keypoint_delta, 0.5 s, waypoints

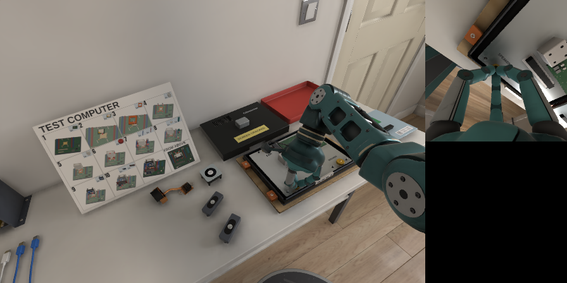R 176 508 354, 1 100 1, 75 -1 66, 3, tips 0 -11 153, 8 4 152, -8 5 152. Base. Camera 559, -9 67 74, 99 13 0

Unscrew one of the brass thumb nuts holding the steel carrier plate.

R500497500491499497505499501i505503503m496502503 B500500500
